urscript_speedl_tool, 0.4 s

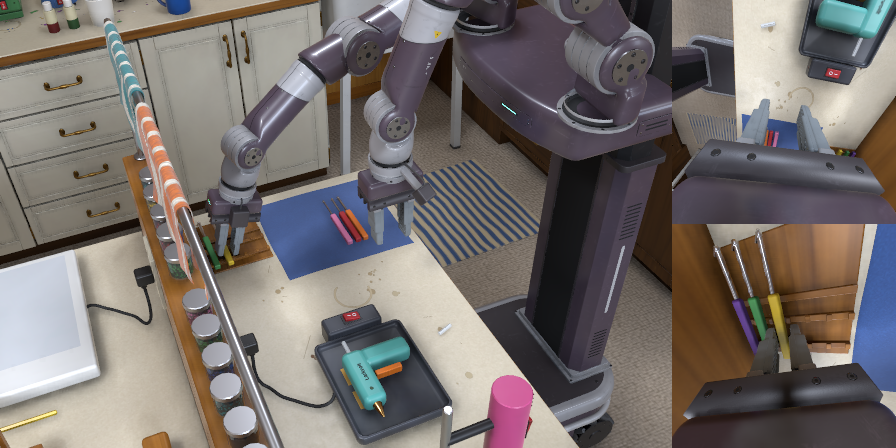R -255 955 1078, -25 96 -10, 89 27 36, 19. L 56 812 945, 1 100 0, -93 1 -38, 40. Base. Camera 1780, -3 64 77, 100 4 0

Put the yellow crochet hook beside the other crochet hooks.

speedl(in_tool([0.000, -0.004, 0.001, 0.01, 0.03, -0.01]), a=5) # right
rq_move(231) # right
speedl(in_tool([0.000, 0.000, 0.000, 0.00, 0.00, 0.00]), a=5) # left
rq_move(146) # left
set_base([0.000, 0.000, 0.000])
